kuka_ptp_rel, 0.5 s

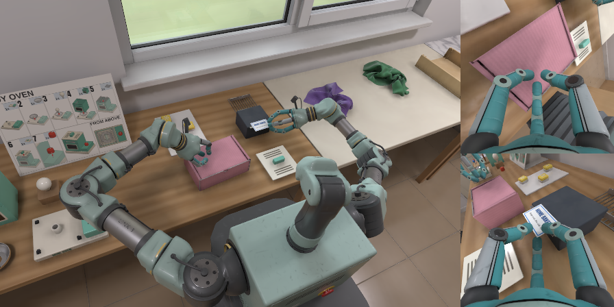R joints 48 54 -39 74 -77 79 -141, 590 -286 86, 33 86 -38, 59 -50 -63, 19, tips 0 -17 147, 14 9 147, -16 9 147. L joints 92 40 -90 105 -94 65 -41, 507 44 117, 9 -60 -80, 5 -80 60, 14, tips 0 15 147, 13 -7 147, -13 -8 146. Torso joints 269. Base. Camera -146 282 975, 56 -29 -77, -40 -92 6

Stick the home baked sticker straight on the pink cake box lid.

R: PTP_REL {A1 0.21, A2 -0.37, A3 -0.16, A4 0.10, A5 -0.24, A6 -0.36, A7 0.49}
R: GRIP(0.8)
R: SET_thumb({thumb_x 0.0, thumb_y 7.9, thumb_z 0.1})
R: SET_index({index_x -6.6, index_y -4.1, index_z 0.1})
R: SET_middle({middle_x 6.5, middle_y -3.9, middle_z 0.2})
L: GRIP(14.2)
